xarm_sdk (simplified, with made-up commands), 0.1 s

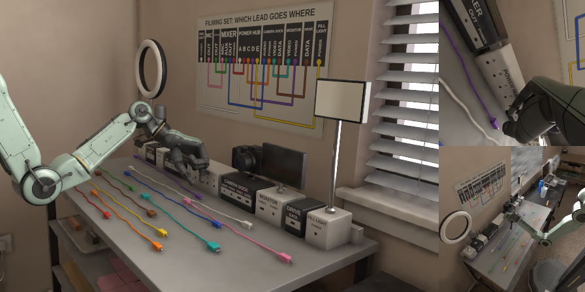R 665 41 859, 14 -55 -83, 99 15 6, 6, tips 19 39 149, 21 74 150, 8 53 90, -13 48 80. Base. Camera 209 -1006 1217, 44 87 -22, 89 -45 3
arm.set_servo_cartesian([665.1, 40.9, 859.2, 175.8, 34.1, 96.5])
arm.set_gripper_position(42)
arm.move_thumb(19.5, 38.5, 148.6)
arm.move_index(20.9, 74.1, 149.9)
arm.move_middle(8.1, 52.6, 89.8)
arm.move_ring(-13.2, 48.3, 79.7)
base.move(0.0, 0.0, 0.0)

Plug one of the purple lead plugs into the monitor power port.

arm.set_servo_cartesian([664.9, 38.1, 852.1, 175.7, 34.2, 96.6])
arm.set_gripper_position(44)
arm.move_thumb(19.5, 38.4, 148.6)
arm.move_index(20.8, 74.4, 149.9)
arm.move_middle(8.1, 52.5, 89.9)
arm.move_ring(-13.2, 48.4, 80.2)
